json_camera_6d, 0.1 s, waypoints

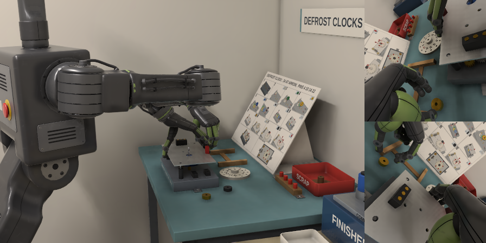R 13 99 1442, 10 99 13, 96 -13 26, 96, tips 16 -22 118, 21 114 118, 5 111 123, -12 111 120, -27 112 96. L 79 82 1603, 4 97 24, -69 -15 71, 30, tips 15 -24 124, 23 -69 126, 6 -69 125, -10 -40 66, -22 -39 59. Base. Camera 514, -3 -97 -24
{"right": {"position": [0.013, 0.099, 1.442], "rotation": [-0.270, -0.101, 0.958, 0.958, -0.130, 0.256], "gripper": 0.096, "thumb": [0.016, -0.022, 0.118], "index": [0.021, 0.114, 0.118], "middle": [0.005, 0.111, 0.123], "ring": [-0.012, 0.111, 0.120], "little": [-0.027, 0.112, 0.096]}, "left": {"position": [0.079, 0.082, 1.603], "rotation": [-0.727, 0.194, -0.658, -0.685, -0.150, 0.713], "gripper": 0.030, "thumb": [0.015, -0.024, 0.124], "index": [0.023, -0.069, 0.126], "middle": [0.006, -0.069, 0.125], "ring": [-0.010, -0.040, 0.066], "little": [-0.022, -0.039, 0.059]}, "base": [0.000, 0.000, 0.000]}

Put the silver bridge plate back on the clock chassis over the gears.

{"right": {"position": [0.013, 0.101, 1.443], "rotation": [-0.272, -0.104, 0.957, 0.957, -0.132, 0.258], "gripper": 0.096, "thumb": [0.012, -0.010, 0.122], "index": [0.023, 0.108, 0.121], "middle": [0.005, 0.104, 0.124], "ring": [-0.011, 0.105, 0.121], "little": [-0.028, 0.112, 0.097]}, "left": {"position": [0.079, 0.082, 1.603], "rotation": [-0.727, 0.194, -0.658, -0.685, -0.150, 0.713], "gripper": 0.030, "thumb": [0.015, -0.024, 0.124], "index": [0.023, -0.069, 0.126], "middle": [0.006, -0.069, 0.125], "ring": [-0.010, -0.040, 0.066], "little": [-0.021, -0.039, 0.059]}, "base": [0.000, 0.000, 0.000]}
